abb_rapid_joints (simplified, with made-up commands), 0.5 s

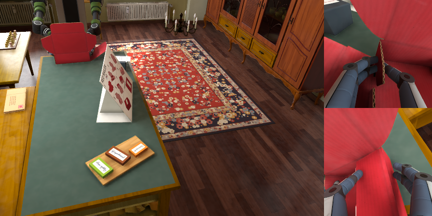R joints 2 -5 83 78 -53 48, 575 -115 73, 69 23 -69, -8 -92 -39, 68, tips 0 -44 146, 12 41 146, -12 41 146. L joints -7 -5 75 81 -36 24, 585 102 40, 83 -4 -55, 3 -99 11, 0, tips 0 8 144, 12 -7 146, -12 -6 145. Torso joints 738. Base. Camera 2434 101 942, -75 25 -61, 27 96 6
T_ROB_R: MoveAbsJ [1.6,-4.6,83.3,78.2,-52.9,48.0], v10, fine, tool0;
T_ROB_R: g_MoveTo 67.9;
T_ROB_R: Set_thumb [0.0,-43.7,145.9];
T_ROB_R: Set_index [11.5,41.5,146.5];
T_ROB_R: Set_middle [-11.5,41.3,146.4];
T_ROB_L: MoveAbsJ [-7.3,-4.5,75.4,81.0,-35.8,23.8], v10, fine, tool0;
T_ROB_L: g_MoveTo 0.0;
T_ROB_L: Set_thumb [0.0,7.6,144.4];
T_ROB_L: Set_index [11.5,-6.5,145.5];
T_ROB_L: Set_middle [-11.5,-5.8,144.6];
Set_torso [737.7];
Set_base [0.0,0.0,0.0];

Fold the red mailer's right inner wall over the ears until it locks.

T_ROB_R: MoveAbsJ [-1.1,-2.5,81.7,68.3,-51.2,51.9], v80, fine, tool0;
T_ROB_R: g_MoveTo 57.1;
T_ROB_R: Set_thumb [0.0,-37.2,145.2];
T_ROB_R: Set_index [11.5,33.9,146.5];
T_ROB_R: Set_middle [-11.5,41.1,146.4];
T_ROB_L: MoveAbsJ [-7.2,-4.3,73.5,85.2,-35.6,18.5], v40, fine, tool0;
T_ROB_L: g_MoveTo 0.4;
T_ROB_L: Set_thumb [0.0,-21.2,125.9];
T_ROB_L: Set_index [11.5,15.7,132.9];
T_ROB_L: Set_middle [-11.5,17.0,132.9];
Set_base [0.0,-0.1,0.0];
